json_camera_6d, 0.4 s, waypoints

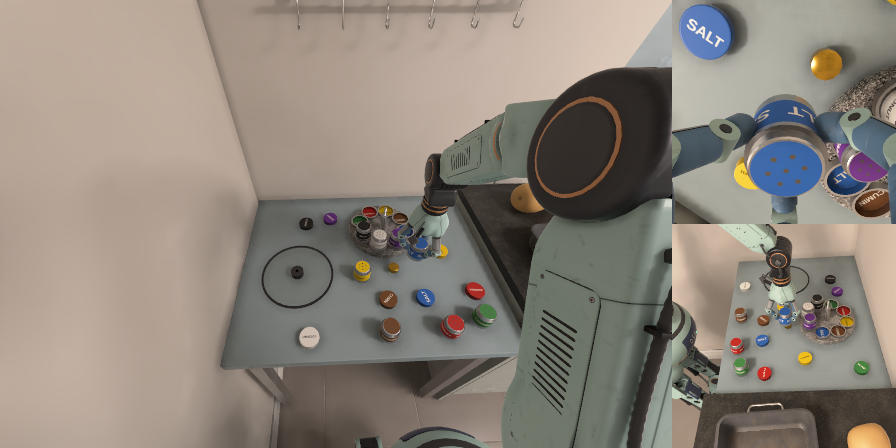R 230 63 710, 1 68 74, -38 -68 63, 43, tips 0 -28 146, 25 15 146, -27 16 146. Base. Camera 692, 0 -68 -74
{"arm": {"position": [0.230, 0.063, 0.710], "rotation": [-0.925, 0.285, -0.251, -0.379, -0.680, 0.628], "gripper": 0.043, "thumb": [0.000, -0.028, 0.146], "index": [0.025, 0.015, 0.146], "middle": [-0.027, 0.016, 0.146]}, "base": [0.000, 0.000, 0.000]}

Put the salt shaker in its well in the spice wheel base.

{"arm": {"position": [0.235, -0.016, 0.770], "rotation": [-0.905, 0.320, -0.280, -0.425, -0.671, 0.608], "gripper": 0.028, "thumb": [0.000, -0.003, 0.133], "index": [-0.008, -0.004, 0.126], "middle": [0.006, -0.004, 0.126]}, "base": [0.000, 0.000, 0.000]}
